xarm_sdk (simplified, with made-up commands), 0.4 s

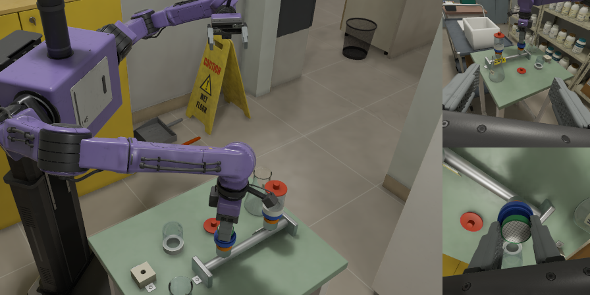R 584 -239 142, -6 1 -100, 14 -99 -1, 38. L 430 310 340, 33 -91 -24, -94 -33 -5, 94. Base. Camera 744 -953 955, -19 76 -62, 96 28 4
right.set_servo_cartesian([584.2, -239.2, 141.7, -179.2, 3.3, 7.9])
right.set_gripper_position(348)
left.set_servo_cartesian([430.2, 309.6, 340.4, -167.9, -75.8, -82.4])
left.set_gripper_position(850)
base.move(0.0, 0.0, 0.0)

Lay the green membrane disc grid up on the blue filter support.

right.set_servo_cartesian([584.6, -238.2, 133.1, -177.5, 7.1, 8.4])
right.set_gripper_position(333)
left.set_servo_cartesian([430.6, 309.7, 340.2, -168.0, -75.8, -82.4])
